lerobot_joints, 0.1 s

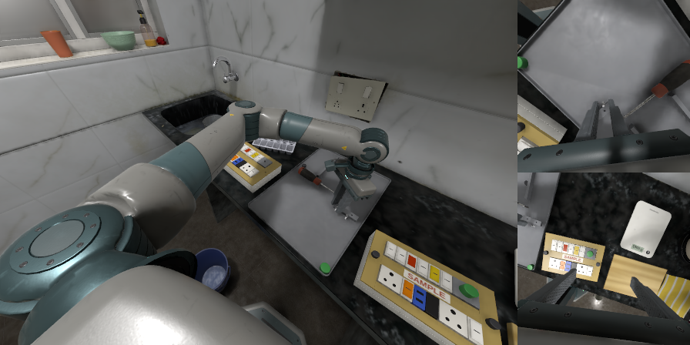R joints 106 70 -78 123 -70 109 -123, 440 -383 1090, 0 0 -100, 0 -100 0, 128. L joints 85 17 -89 100 -95 90 36, 566 1 873, 0 0 -100, 73 69 0, 23. Torso joints 661. Base. Camera 123 43 1388, 59 39 -71, 55 -84 0
{"right_j1.pos": 106.0, "right_j2.pos": 69.7, "right_j3.pos": -78.4, "right_j4.pos": 123.2, "right_j5.pos": -70.1, "right_j6.pos": 108.8, "right_j7.pos": -122.7, "right_grip.pos": 100, "left_j1.pos": 84.5, "left_j2.pos": 17.0, "left_j3.pos": -89.2, "left_j4.pos": 99.9, "left_j5.pos": -95.5, "left_j6.pos": 89.8, "left_j7.pos": 36.0, "left_grip.pos": 18, "t1.pos": 660.9, "forward.pos": 0.0, "left.pos": 0.0, "turn_left.pos": 0.0}

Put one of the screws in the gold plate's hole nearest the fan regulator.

{"right_j1.pos": 106.0, "right_j2.pos": 69.7, "right_j3.pos": -78.4, "right_j4.pos": 123.2, "right_j5.pos": -70.1, "right_j6.pos": 108.8, "right_j7.pos": -122.7, "right_grip.pos": 100, "left_j1.pos": 84.5, "left_j2.pos": 17.0, "left_j3.pos": -89.2, "left_j4.pos": 99.8, "left_j5.pos": -95.4, "left_j6.pos": 89.9, "left_j7.pos": 36.1, "left_grip.pos": 0, "t1.pos": 660.9, "forward.pos": -0.1, "left.pos": -0.1, "turn_left.pos": 0.0}
